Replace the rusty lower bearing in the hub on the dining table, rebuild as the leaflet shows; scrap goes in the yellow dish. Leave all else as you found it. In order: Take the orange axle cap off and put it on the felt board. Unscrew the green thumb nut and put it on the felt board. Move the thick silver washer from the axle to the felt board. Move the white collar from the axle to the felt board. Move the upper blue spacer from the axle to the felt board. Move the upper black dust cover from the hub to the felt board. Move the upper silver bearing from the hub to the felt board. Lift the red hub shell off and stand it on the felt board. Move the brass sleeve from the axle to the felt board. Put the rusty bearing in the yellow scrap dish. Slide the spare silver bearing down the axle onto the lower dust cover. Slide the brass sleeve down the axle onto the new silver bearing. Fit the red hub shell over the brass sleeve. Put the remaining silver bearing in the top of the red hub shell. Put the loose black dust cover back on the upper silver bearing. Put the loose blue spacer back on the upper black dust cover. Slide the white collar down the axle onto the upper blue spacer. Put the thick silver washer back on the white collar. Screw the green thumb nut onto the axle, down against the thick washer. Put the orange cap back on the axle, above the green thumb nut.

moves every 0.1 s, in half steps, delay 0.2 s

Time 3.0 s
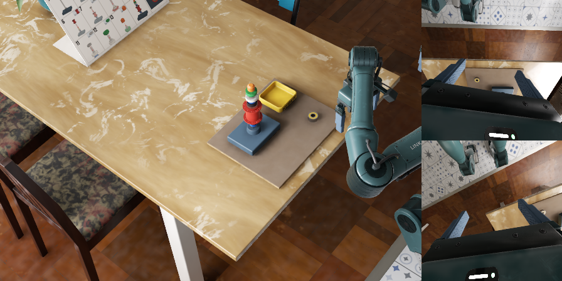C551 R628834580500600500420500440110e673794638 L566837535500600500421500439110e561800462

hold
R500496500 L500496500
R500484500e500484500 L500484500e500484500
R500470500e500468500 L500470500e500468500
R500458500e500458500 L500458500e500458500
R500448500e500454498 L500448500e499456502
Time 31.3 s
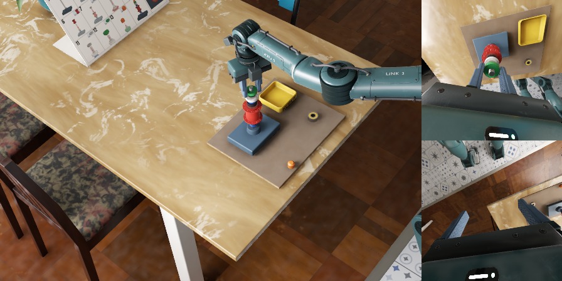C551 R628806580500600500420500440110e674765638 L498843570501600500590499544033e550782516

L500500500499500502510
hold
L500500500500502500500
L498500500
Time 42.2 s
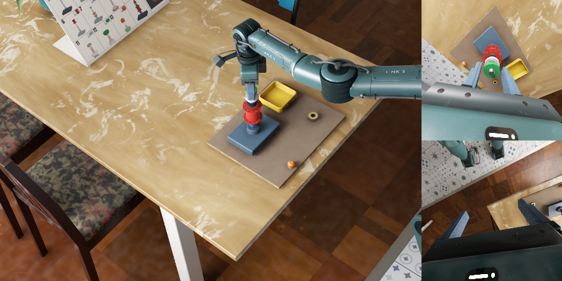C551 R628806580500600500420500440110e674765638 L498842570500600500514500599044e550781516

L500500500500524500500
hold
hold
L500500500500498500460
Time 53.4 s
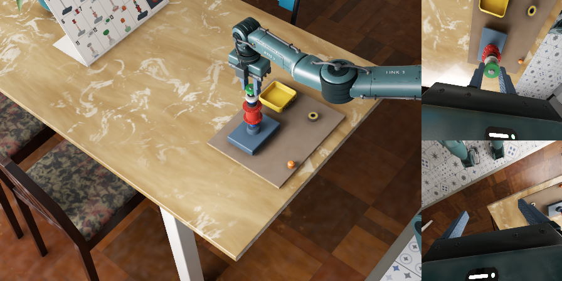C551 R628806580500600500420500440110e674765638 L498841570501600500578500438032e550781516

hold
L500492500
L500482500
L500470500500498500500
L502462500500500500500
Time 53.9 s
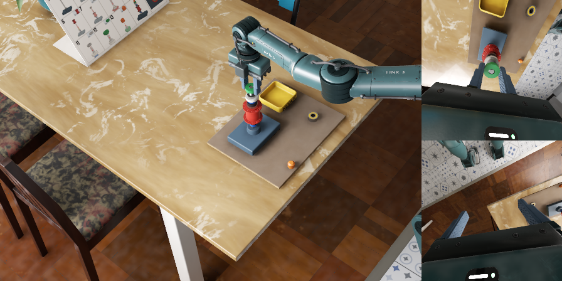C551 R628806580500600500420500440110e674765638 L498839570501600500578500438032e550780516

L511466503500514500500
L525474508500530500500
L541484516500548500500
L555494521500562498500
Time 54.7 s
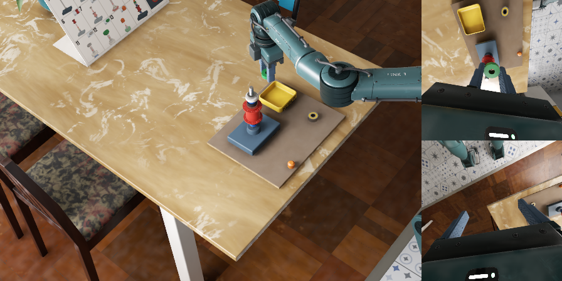C551 R628806580500600500420500440110e674765638 L512832575500600500534500406032e549777510

L550576518500556498500
L534594514501540498500
L521602509501526498500
L511604503500514500500
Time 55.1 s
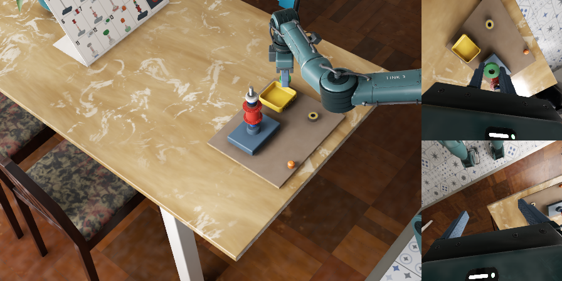C551 R628806580500600500420500440110e674765638 L524845580500600499487499401032e549781509

L509604502500508502500e509536518
L506604500500506502500
L502600501500504500500
L500596500
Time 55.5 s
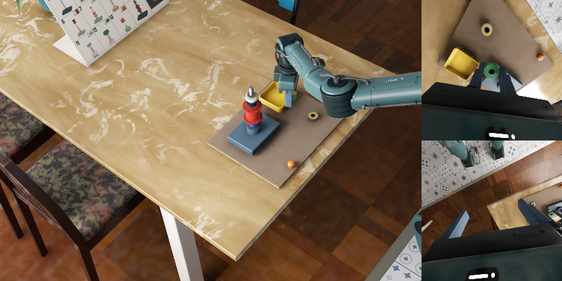C551 R628806580500600500420500440110e674765638 L526868581500600500476500403032e551790513

L500578500
L500556500
L500532500
L500516500
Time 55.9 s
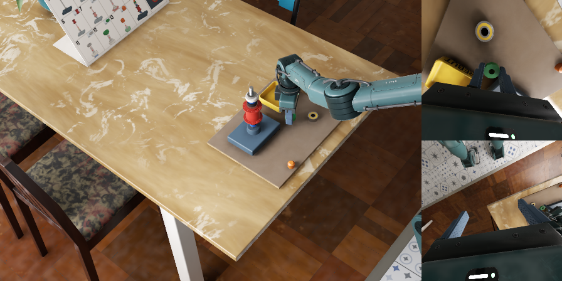C551 R628806580500600500420500440110e674765638 L526887581501600499475499403032e555800519

hold
L500504500
L500504500500502500500
hold
L500504500500500500500
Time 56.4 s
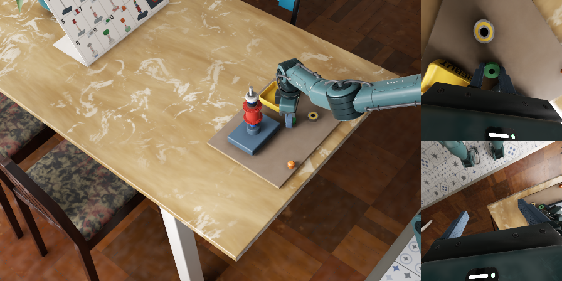C551 R628806580500600500420500440110e674765638 L526890581500600500475500403031e556802520

L500504500500500500514
hold
hold
hold
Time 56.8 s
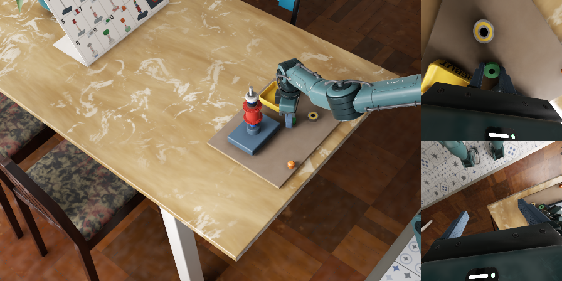C551 R628806580500600500420500440110e674765638 L526890581500600500475500403036e556802520

L500498502
L500480500
L500456498
L496432493e481460474
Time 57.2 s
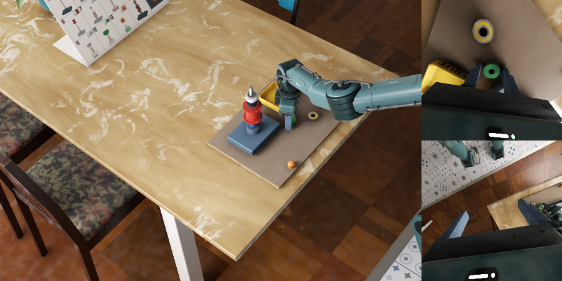C551 R628806580500600500420500440110e674765638 L526890581500600500475500403045e556802520

L493416489e479452468
L490408486e481454466
L487406483e485458465
L482406480e489460464
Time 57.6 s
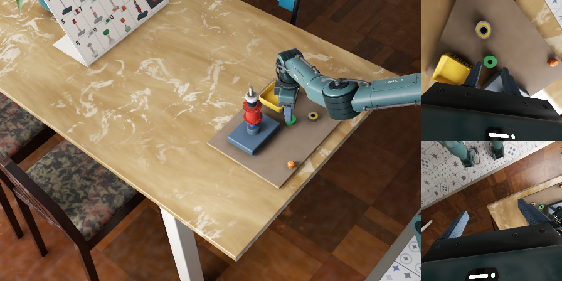C551 R628806580500600500420500440110e674765638 L526877580500600500474500403045e552795515

L480408476e490462469
L468416473500498498500e495464470
L455424470
L435446473
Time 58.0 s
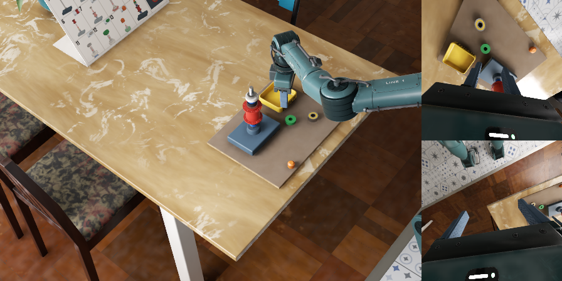C551 R628806580500600500420500440110e674765638 L522856575500600500474500403045e549786507

L420470479
L421492491
L434504500
L456510505
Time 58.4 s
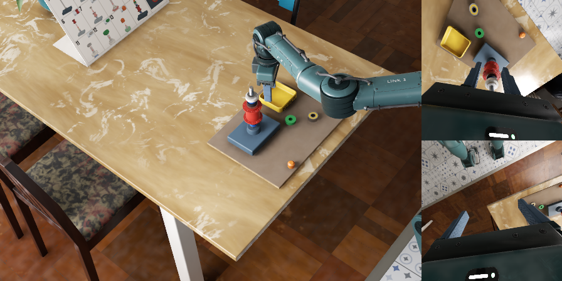C551 R628806580500600500420500440110e674765638 L509844570501600500475500403045e549781506

L475510506
L489508505
L496504501
hold
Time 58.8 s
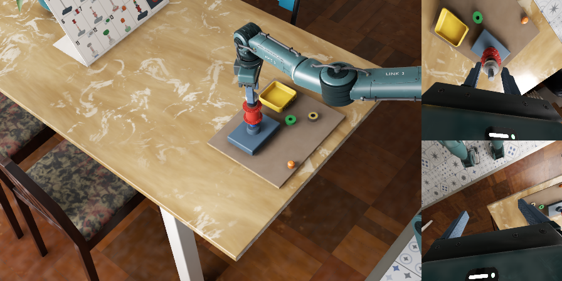C551 R628806580500600500420500440110e674765638 L498845570501600500475500403045e550782516

hold
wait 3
L500500500500500500460
L500500500500500500460
L500500500500500500460
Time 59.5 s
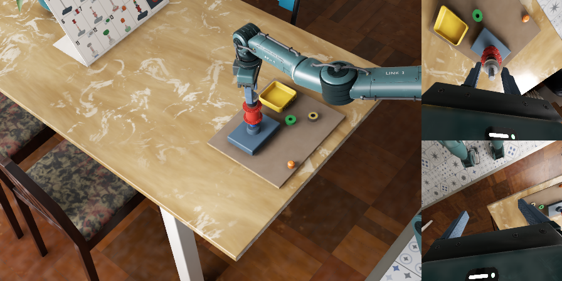C551 R628806580500600500420500440110e674765638 L498846570500600500475500403045e550783516

L500500500500500500467
hold
hold
L500496500
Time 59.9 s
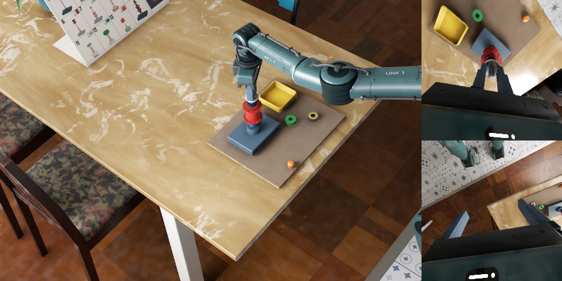C551 R628806580500600500420500440110e674765638 L498846570500600500475500403023e550783516

L500488500500502502500
L500476500
L500462500
L500454500
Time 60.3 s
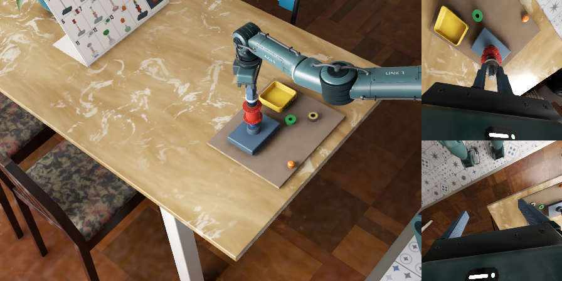C551 R628806580500600500420500440110e674765638 L498845570500600500475500403022e550782516

L500456500
L510462499
L526472496
L549480492e495488450
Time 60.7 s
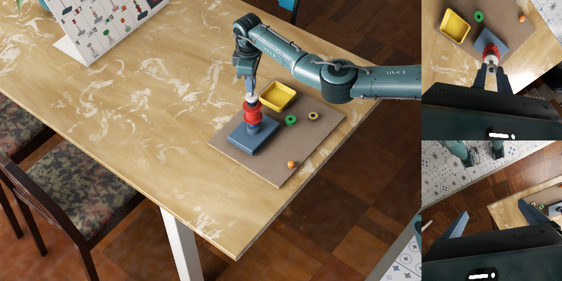C551 R628806580500600500420500440110e674765638 L498836570499600500474500403022e549779515

L575490487e497490433
L595502482e500498428
L602512480e504502433
L598526481
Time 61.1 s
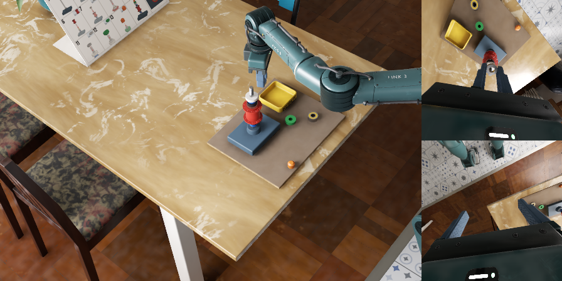C551 R628806580500600500420500440110e674765638 L508831569499600500474500403022e548776504

L593544483
L579566486
L557586490
L537598493501500498500
